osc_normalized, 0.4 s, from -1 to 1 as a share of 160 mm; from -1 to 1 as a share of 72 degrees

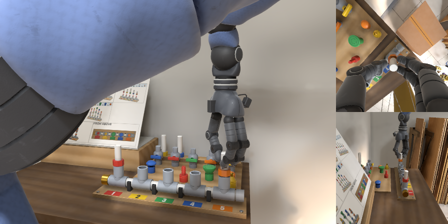R 610 -255 955, 0 0 -100, -58 -82 0, 22, tips 0 -23 177, 15 21 178, -15 22 178. Camera -35 -471 1168, 85 51 -14, 51 -86 -1

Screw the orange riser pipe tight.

[-0.011, 0.001, 0.003, 0.001, 0.002, 0.587, 0.71, 0.000, 0.000, 0.000, 0.000, 0.000, 0.000, 0.000, 0.000, 0.000]
